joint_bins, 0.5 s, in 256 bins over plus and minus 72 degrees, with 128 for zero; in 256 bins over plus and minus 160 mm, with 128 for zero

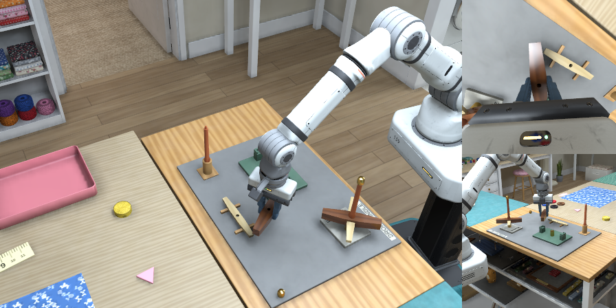R joints -12 45 83 -3 51 -29, 678 125 974, 3 -3 -100, 67 -74 4, 29. Torso joints 572. Base. Camera 1058 889 1953, -25 -69 -68, -94 34 0

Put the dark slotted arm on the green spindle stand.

141 109 159 120 108 66 0 128 128 128 128
